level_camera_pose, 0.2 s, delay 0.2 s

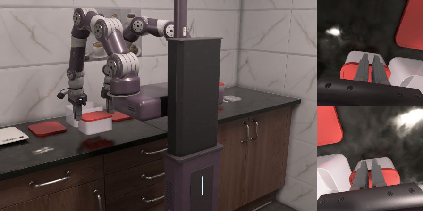R -251 473 1707, -4 100 8, 60 9 -79, 13. L -396 474 1599, -3 99 11, -60 -10 79, 13. Base. Camera 1411, 0 25 97, 100 0 0
R437618677496600508560509421013 L401619650497599511440490579013 B500500500

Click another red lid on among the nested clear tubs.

R436599678492599507561510421013 L403600654499599512440490579013
